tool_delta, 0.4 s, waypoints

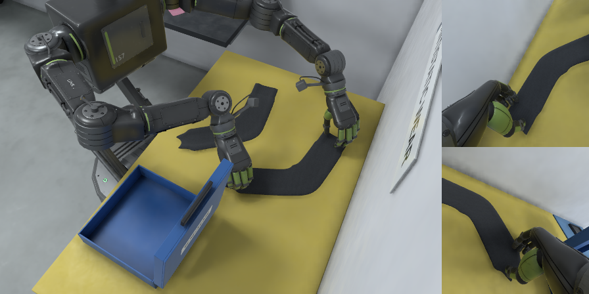R 51 880 564, 1 100 -3, 46 -3 -89, 39, tips 15 20 124, 21 74 125, 4 74 125, -12 74 122, -27 76 109. L 336 877 696, 2 100 -4, -41 4 91, 39, tips 15 -20 124, 21 -74 125, 4 -73 125, -12 -74 122, -27 -76 109. Base. Camera 906, 0 80 60, 100 0 0

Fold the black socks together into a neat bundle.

R500499513499500501499t500500500i500500499m500500500r500501500l500501500 L500501513500500500501t500500500i500500500m500500500r500499500l500499500 B500499500
